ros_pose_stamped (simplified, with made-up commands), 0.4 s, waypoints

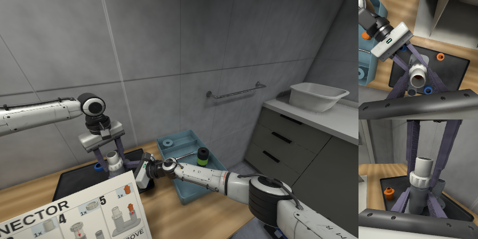R 515 270 75, 16 94 -31, 99 -17 0, 51. L 514 264 139, 0 0 -100, -76 65 0, 60. Base. Camera 159 0 565, 85 0 -53, 0 -100 0
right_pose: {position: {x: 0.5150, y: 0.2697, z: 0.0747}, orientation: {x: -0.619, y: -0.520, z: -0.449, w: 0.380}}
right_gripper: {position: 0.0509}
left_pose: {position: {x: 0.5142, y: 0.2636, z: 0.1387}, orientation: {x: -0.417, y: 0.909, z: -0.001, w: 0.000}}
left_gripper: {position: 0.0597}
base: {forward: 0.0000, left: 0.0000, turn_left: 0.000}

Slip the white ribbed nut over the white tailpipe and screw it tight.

right_pose: {position: {x: 0.5145, y: 0.2698, z: 0.0748}, orientation: {x: -0.617, y: -0.521, z: -0.451, w: 0.379}}
right_gripper: {position: 0.0295}
left_pose: {position: {x: 0.5142, y: 0.2635, z: 0.1376}, orientation: {x: 0.000, y: 1.000, z: -0.001, w: 0.000}}
left_gripper: {position: 0.0534}
base: {forward: 0.0000, left: 0.0000, turn_left: -0.001}
